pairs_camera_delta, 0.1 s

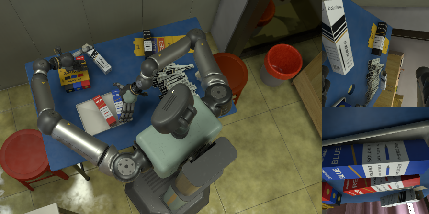R -209 -19 1767, -58 41 71, 27 91 -31, 126, tips 0 -98 129, 23 98 132, 0 97 132, -23 98 132. L -363 -248 1755, 78 -27 57, 40 -48 -78, 126, tips 0 76 145, 23 -74 147, 0 -74 147, -23 -74 147. Base. Camera 1734, 5 -33 -94

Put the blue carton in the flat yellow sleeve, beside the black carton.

R: position x=-4 y=+7 z=+18 rotation rx=+0.1 ry=-0.2 rz=+0.1 thumb thumb_x=+0 thumb_y=+6 thumb_z=+4 index index_x=+0 index_y=-5 index_z=+2 middle middle_x=+0 middle_y=-6 middle_z=+3 ring ring_x=+0 ring_y=-6 ring_z=+3 | L: position x=+0 y=+0 z=+0 | base forward=+0 left=+0 turn_left=+0.0
